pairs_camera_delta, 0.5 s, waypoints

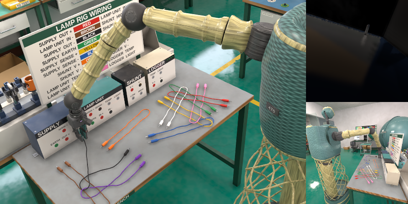R -357 166 1826, 3 75 66, 72 -47 50, 13. Base. Camera 2064, -8 -78 -62

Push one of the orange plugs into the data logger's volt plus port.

position x=+2 y=-3 z=-4 rotation rx=+0.0 ry=+0.1 rz=+0.0 grip=+11 | base forward=+0 left=+0 turn_left=+0.0
